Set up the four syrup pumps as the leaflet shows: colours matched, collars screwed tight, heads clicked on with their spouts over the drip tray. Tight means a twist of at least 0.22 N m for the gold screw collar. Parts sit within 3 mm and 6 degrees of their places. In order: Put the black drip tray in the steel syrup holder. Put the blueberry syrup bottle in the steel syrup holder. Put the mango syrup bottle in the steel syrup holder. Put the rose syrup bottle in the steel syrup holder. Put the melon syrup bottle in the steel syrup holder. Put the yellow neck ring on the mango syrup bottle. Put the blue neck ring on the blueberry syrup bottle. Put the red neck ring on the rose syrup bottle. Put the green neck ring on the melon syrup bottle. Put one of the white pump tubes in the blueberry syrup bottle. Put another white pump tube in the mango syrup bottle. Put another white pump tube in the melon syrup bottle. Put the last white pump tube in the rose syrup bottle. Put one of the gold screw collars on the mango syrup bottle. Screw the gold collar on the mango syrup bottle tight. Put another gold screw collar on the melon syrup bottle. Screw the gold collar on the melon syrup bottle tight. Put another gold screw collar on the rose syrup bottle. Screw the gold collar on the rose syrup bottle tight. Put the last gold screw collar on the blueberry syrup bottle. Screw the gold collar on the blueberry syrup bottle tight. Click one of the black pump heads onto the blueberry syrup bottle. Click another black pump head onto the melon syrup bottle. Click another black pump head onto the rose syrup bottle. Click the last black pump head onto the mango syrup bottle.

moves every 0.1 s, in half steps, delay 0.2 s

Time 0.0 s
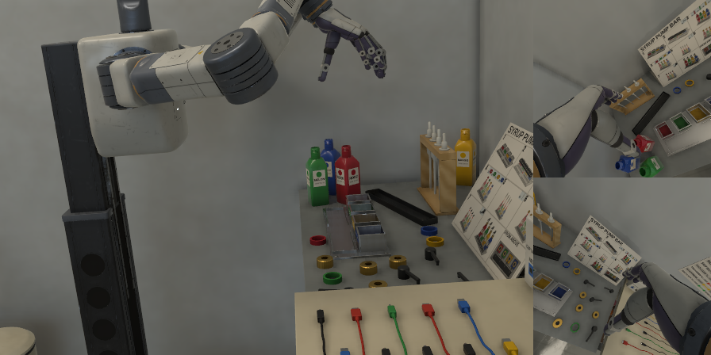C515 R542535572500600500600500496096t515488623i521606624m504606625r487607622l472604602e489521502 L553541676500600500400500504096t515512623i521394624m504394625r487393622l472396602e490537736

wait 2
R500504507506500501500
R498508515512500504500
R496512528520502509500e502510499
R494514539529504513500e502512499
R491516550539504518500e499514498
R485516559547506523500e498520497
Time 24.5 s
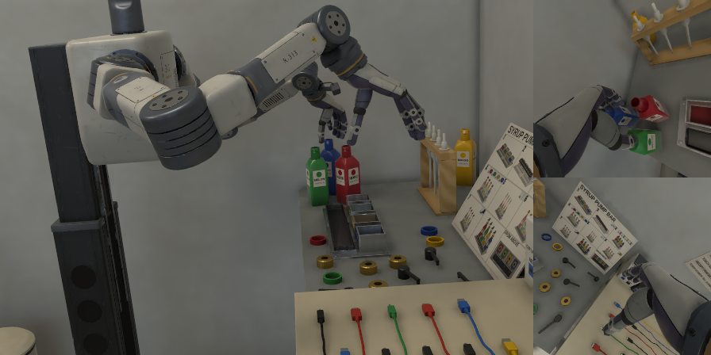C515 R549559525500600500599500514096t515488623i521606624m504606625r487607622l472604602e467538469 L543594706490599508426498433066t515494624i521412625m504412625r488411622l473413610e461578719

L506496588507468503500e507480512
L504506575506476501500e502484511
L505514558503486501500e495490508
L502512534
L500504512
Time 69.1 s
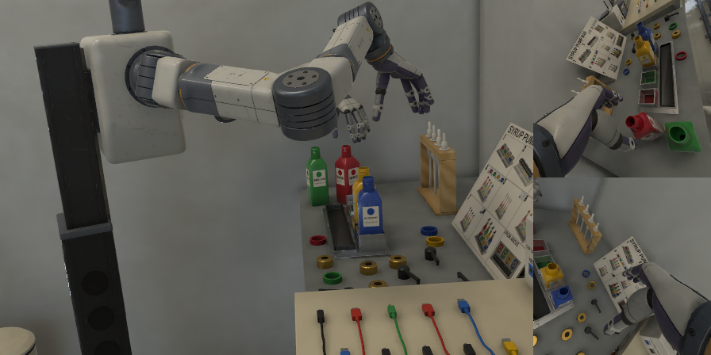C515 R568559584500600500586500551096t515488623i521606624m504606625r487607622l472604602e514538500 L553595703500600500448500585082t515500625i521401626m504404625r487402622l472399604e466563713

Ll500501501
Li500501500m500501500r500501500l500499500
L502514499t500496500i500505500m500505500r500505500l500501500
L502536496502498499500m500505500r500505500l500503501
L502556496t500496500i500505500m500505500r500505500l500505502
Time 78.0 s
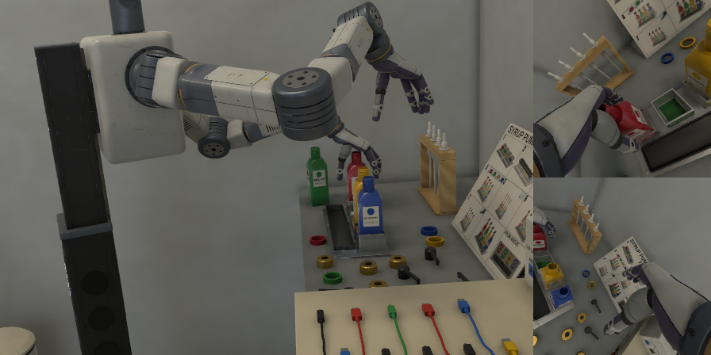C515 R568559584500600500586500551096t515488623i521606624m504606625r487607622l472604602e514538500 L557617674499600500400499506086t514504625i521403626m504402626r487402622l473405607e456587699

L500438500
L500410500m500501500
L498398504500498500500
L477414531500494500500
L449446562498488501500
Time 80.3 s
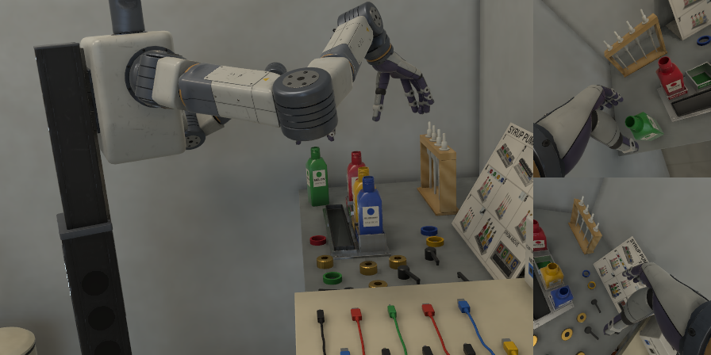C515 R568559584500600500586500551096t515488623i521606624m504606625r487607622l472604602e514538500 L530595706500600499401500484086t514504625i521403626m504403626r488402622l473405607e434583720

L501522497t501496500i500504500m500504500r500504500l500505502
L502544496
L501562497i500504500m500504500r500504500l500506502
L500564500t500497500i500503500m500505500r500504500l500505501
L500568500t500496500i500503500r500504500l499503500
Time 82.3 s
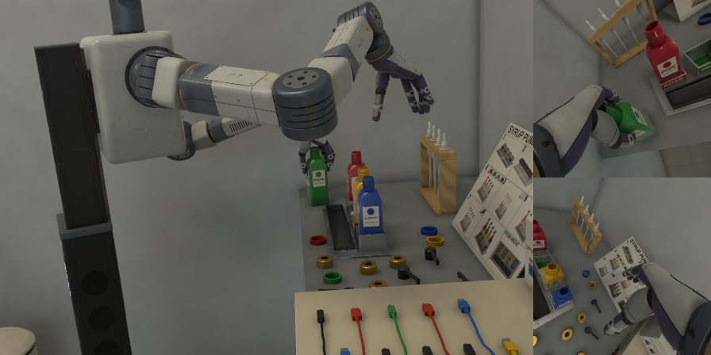C515 R568559584500600500586500551096t515488623i521606624m504606625r487607622l472604602e514538500 L530618706500600499401500484054t515490625i521421626m504420625r488421621l472410609e427590715

Lt503459487i500524494m500514497l500502501
Lr501507499l500503501
Li499525494
Ll500501500
hold
hold
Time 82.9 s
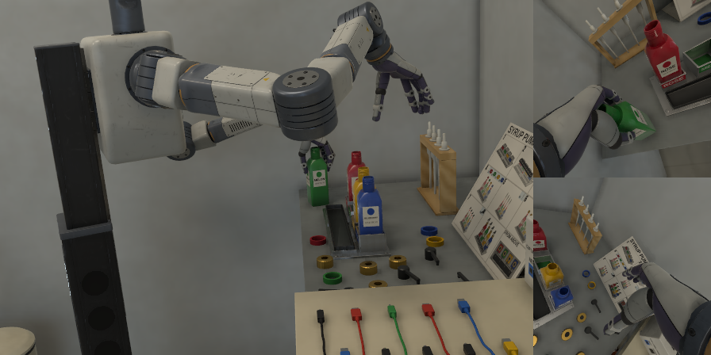C515 R568559584500600500586500551096t515488623i521606624m504606625r487607622l472604602e514538500 L530618706500600500401500484049t516486624i521422625m504422625r488422622l472413610e427590715

hold
L502498499
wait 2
Lt501459488m501513497r500506499l500501500
hold
L498486497
L493466488
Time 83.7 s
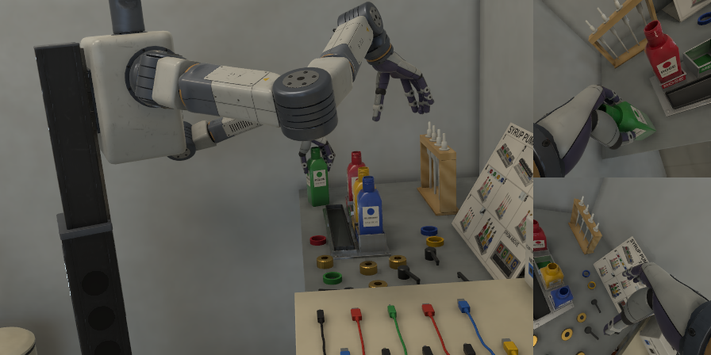C515 R568559584500600500586500551096t515488623i521606624m504606625r487607622l472604602e514538500 L530618706500600500401500484049t517486624i520422625m504422625r487423622l472414610e427590715

L484452467502502499500
L470450436502504499500t500459488i500524495l500501500
L459462415500506500500
L452472405498508501500
L456480403500508500500
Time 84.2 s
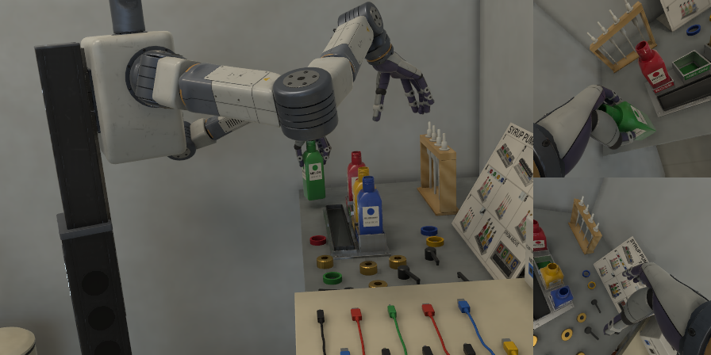C515 R568559585500600500586500551096t515488623i521606624m504606625r487607622l472604602e514538500 L526610697500600500401500486049t516486624i520422625m504422625r487423622l472415610e427590715

L462482401500508500500
L481480401500506500500
L506476400499508503500e557512462
L537476411499508503500e577502457
L566478428500508500500t499459488l500501500e587494455
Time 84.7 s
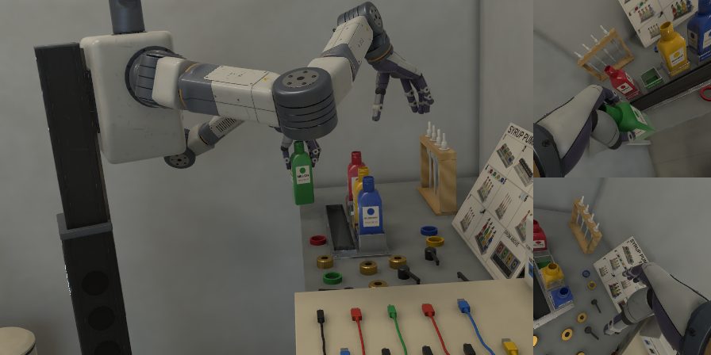C515 R568559585500600500586500551096t515488623i521606624m504606625r487607622l472604602e514538500 L517606674501600500400501491049t516487624i520422625m504422625r487423622l472415610e428595709

L587480446500508500500
L596482461500508500500
L601484470500508500500
L601488473499508498500e575456477
L591494479499506498500e564452489
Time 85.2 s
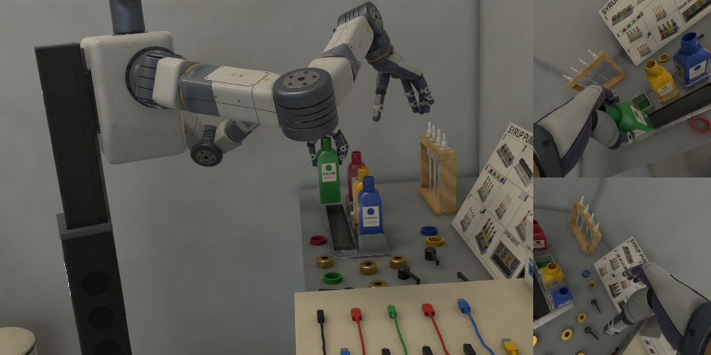C515 R568559584500600500586500551096t515488623i521606624m504606625r487607622l472604602e514538501 L535601656499600500400499499049t515487624i520422625m504422625r487422622l472416610e451592697

L570504484e545466489
L546510490499502498500
hold
L503500501
hold
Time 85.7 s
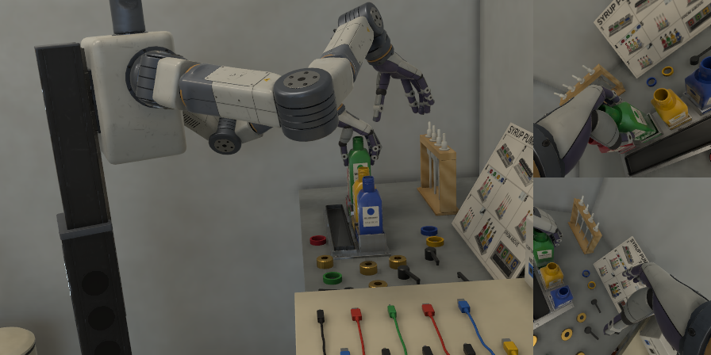C515 R568559584500600500586500551096t515488623i521606624m504606625r487607622l472604602e514538500 L556602651499600500400499503049t514487624i520422625m504422625r487422622l472416610e465583692

hold
L500496500
Lt502459488
L500502500500502500500
L501510502
L501520502
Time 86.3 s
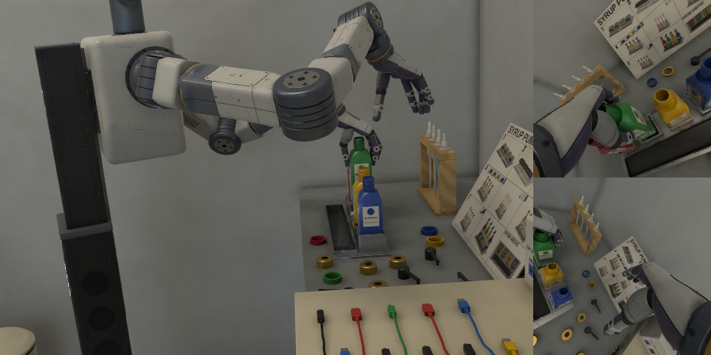C515 R568559584500600500586500551096t515488623i521606624m504606625r487607622l472604602e514538500 L556602651500600499400500504049t514487624i520422625m504422625r487422622l472416610e465583692

L500528500500502500500
L499534498
L498538501
L498538501
L500536500
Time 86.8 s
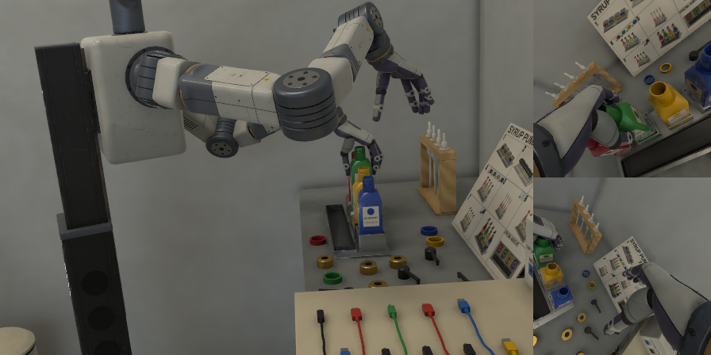C515 R568559584500600500586500551096t515488623i521606624m504606625r487607622l472604602e514538500 L556608651499600499400499505049t514487624i520422625m504422625r487422622l472416610e463585692

L499528498
L499520498
L500508500
hold
hold
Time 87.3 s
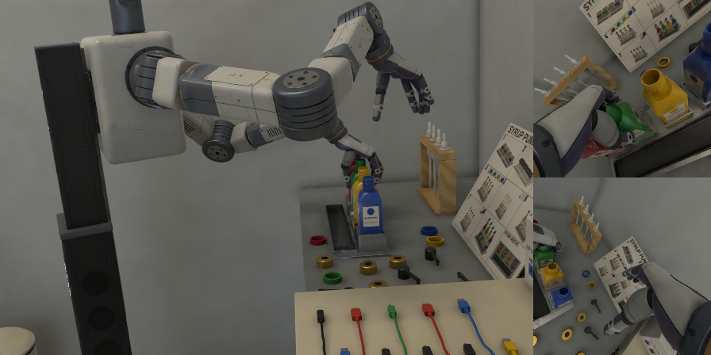C515 R568559584500600500586500551096t515488623i521606624m504606625r487607622l472604602e514538500 L556617651500600499400500505049t515487624i520422625m504422625r487422622l472416610e461588690

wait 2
Ri501500500r500492501l500498501
Ri502500500m501500500r500462496l502480507
Rm502500500r502437471l505448498 Lt503458487
Ri502500500r502446450l507438471
Rr502473451l505458452
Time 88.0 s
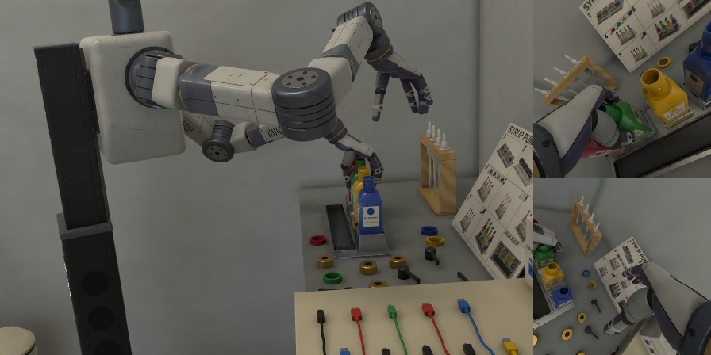C515 R568559584500600500586500551096t515488623i522605624m504606625r487594623l472599605e514538500 L556617651500600499400500505049t515487624i520422625m504422625r487422622l472416610e461588690

Rr501495472
Rl501500484
Rl501500498
Rr500500499l500500498 L500498500
Rr500500499l500500498
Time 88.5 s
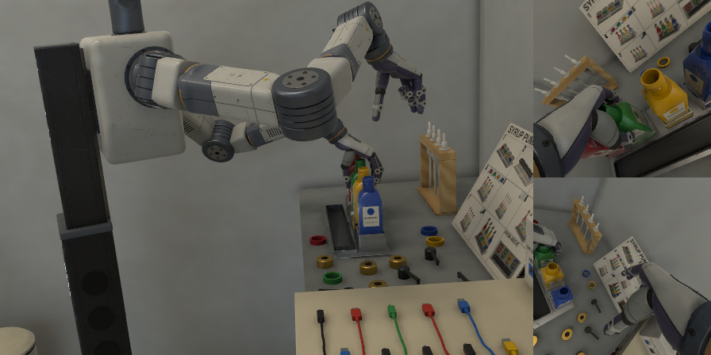C515 R568559584500600500586500551096t515488623i524605624m506606625r490540568l479539562e514538500 L556617651500600499400500505049t515487624i520422625m504422625r487422622l472416610e461588690

hold
Rl500500499
L500496500
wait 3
R507526507t500506501i500491501m500493500 L500502500t501470494i500517497m500510498r500504499
R519554516t500512501i500485501m500488500 L500504500t500491499i500505499m500503499r500501500
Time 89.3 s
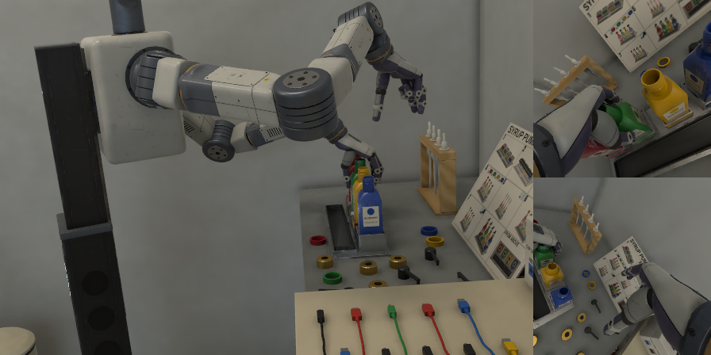C515 R568559584500600500586500551096t515488623i524605624m506606625r490540566l478539560e514538500 L556617651499600499400499505049t515487624i520422625m504422625r487422622l472416610e461588690

R529580524500502500500t500513501i500486500m500488500 Lt500501500i500499500m500499500r500499500l500499500
R534592528t500513500i500495500m500488500 Lt500503500i500496500m500496500r500496500l500498500
R535598530500502500500t500505500i500496500m500495500 L498502501t500505499i500495500m500495500r500494500l500497500
R535598530t500504500m500495500 L498496501t500510499i500488500m500488500r500490500l501493499
R533598531t500505500i500496500m500499500r500500499l501500499 L500474500t500507500i500493500m500493500r500493500l501496499
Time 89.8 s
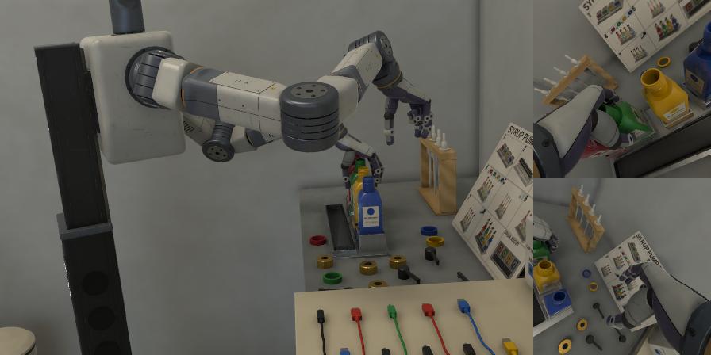C515 R574577590499600500586501550072t515503624i524591625m506591625r490540566l478539560e515544504 L556617651500600499400500505055t515490624i520419625m504420625r487420622l472415610e461588690

R535600530501502497500t500513500i500494500m500495500r500500497l501501498e511538536 L500448500t500502500l500498500
R535598530501504497500t500505500i500498500m500498500r500500499l500500499e510538539 L500426500i500501500m500501500
R535596530t500497500i500501500r500500501e510538543 L499412503t500497500
R532598529500502500500l500500501e510538546 L489412512
R534600528500502500500 L473418524
